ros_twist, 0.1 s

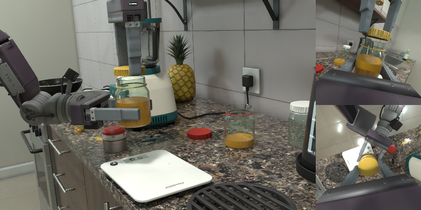R 342 -375 234, 0 0 -100, 76 65 0, 67. L 343 -393 141, 3 -100 0, -100 -3 0, 75. Camera -389 -684 327, 92 32 -22, 31 -95 -6

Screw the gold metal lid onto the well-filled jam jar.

right_twist: {linear: {x: -0.004, y: 0.001, z: -0.011}, angular: {x: 0.00, y: 0.00, z: 0.00}}
right_gripper: {position: 0.057}
left_twist: {linear: {x: 0.000, y: 0.000, z: 0.000}, angular: {x: 0.00, y: 0.00, z: 0.00}}
left_gripper: {position: 0.065}
